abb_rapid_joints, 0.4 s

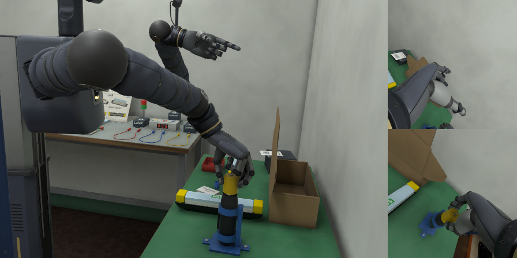R joints 111 60 -125 123 -129 62 -95, 513 -259 185, 0 0 -100, 99 -16 0, 29, tips 14 25 124, 24 69 125, 6 69 125, -10 43 56, -22 41 51. L joints 71 17 -44 132 20 -102 143, 502 -8 517, 56 -81 -14, -80 -58 17, 72, tips 15 12 123, 16 -105 124, 6 -43 75, -10 -40 66, -21 -39 60. Torso joints 726. Base. Camera 373 -1054 516, 5 97 -24, 100 -4 5
T_ROB_R: MoveAbsJ [111.5,59.5,-124.6,122.7,-128.5,62.2,-95.0], vmax, fine, tool0;
T_ROB_R: g_MoveTo 29.2;
T_ROB_R: Set_thumb [14.5,24.8,124.3];
T_ROB_R: Set_index [24.1,68.8,125.3];
T_ROB_R: Set_middle [6.1,69.2,125.4];
T_ROB_R: Set_ring [-9.9,42.8,55.7];
T_ROB_R: Set_little [-21.7,41.4,50.7];
T_ROB_L: MoveAbsJ [71.4,16.9,-44.0,132.0,20.2,-101.8,142.8], vmax, fine, tool0;
T_ROB_L: g_MoveTo 71.6;
T_ROB_L: Set_thumb [15.1,12.3,123.0];
T_ROB_L: Set_index [15.5,-105.5,123.8];
T_ROB_L: Set_middle [6.1,-43.1,74.9];
T_ROB_L: Set_ring [-10.1,-40.4,65.9];
T_ROB_L: Set_little [-21.4,-39.4,60.0];
Set_torso [725.6];
Set_base [0.0,0.0,0.0];

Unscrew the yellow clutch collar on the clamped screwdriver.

T_ROB_R: MoveAbsJ [109.0,53.1,-121.7,121.5,-126.6,76.4,-75.4], vmax, fine, tool0;
T_ROB_R: g_MoveTo 37.1;
T_ROB_R: Set_thumb [14.7,19.9,124.4];
T_ROB_R: Set_index [23.9,73.1,125.3];
T_ROB_R: Set_middle [5.4,73.8,125.6];
T_ROB_R: Set_ring [-10.0,42.9,55.3];
T_ROB_R: Set_little [-21.1,40.6,51.3];
T_ROB_L: MoveAbsJ [71.3,17.0,-43.9,132.0,20.3,-101.7,142.8], vmax, fine, tool0;
T_ROB_L: g_MoveTo 71.2;
T_ROB_L: Set_thumb [15.0,12.0,123.1];
T_ROB_L: Set_index [15.4,-105.6,124.0];
T_ROB_L: Set_middle [5.9,-43.4,75.3];
T_ROB_L: Set_ring [-10.0,-40.3,66.5];
T_ROB_L: Set_little [-21.2,-39.4,60.0];
Set_base [0.1,0.0,0.0];
